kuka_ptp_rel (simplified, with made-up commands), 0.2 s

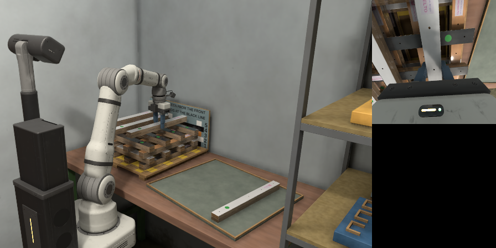R joints -11 14 90 0 76 18, 552 96 183, -1 -1 -100, -11 -99 1, 34. Torso joints 313. Base. Camera -692 -918 694, 79 54 -30, 57 -82 2

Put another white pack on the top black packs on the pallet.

PTP_REL {A1 -2.11, A2 1.53, A3 -0.92, A4 0.01, A5 -0.61, A6 2.11}
GRIP(1.2)
